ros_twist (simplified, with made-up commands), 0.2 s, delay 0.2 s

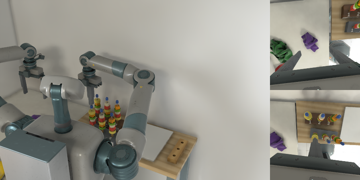R 532 181 205, 0 0 -100, -16 -99 0, 0. L 448 496 228, 0 0 -100, 0 -100 0, 128. Base. Camera -693 -616 1090, 80 35 -49, 40 -91 1

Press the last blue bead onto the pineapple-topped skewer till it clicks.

right_twist: {linear: {x: -0.093, y: -0.001, z: 0.126}, angular: {x: 0.00, y: 0.00, z: 0.00}}
right_gripper: {position: 0.040}
left_twist: {linear: {x: 0.000, y: 0.000, z: 0.000}, angular: {x: 0.00, y: 0.00, z: 0.00}}
left_gripper: {position: 0.128}
cmd_vel: {linear: {x: 0.000, y: 0.000}, angular: {z: 0.00}}
